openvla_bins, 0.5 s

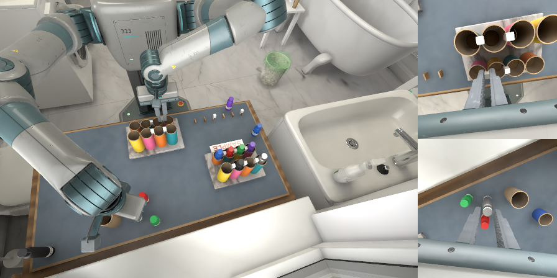R -228 208 576, -11 47 88, -96 -27 3, 30. L -186 -86 794, -11 47 88, -96 19 -22, 11. Base. Camera 778, 11 -47 -88

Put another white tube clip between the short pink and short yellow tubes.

128 132 134 128 128 128 24 127 133 136 128 128 128 0 128 128 128
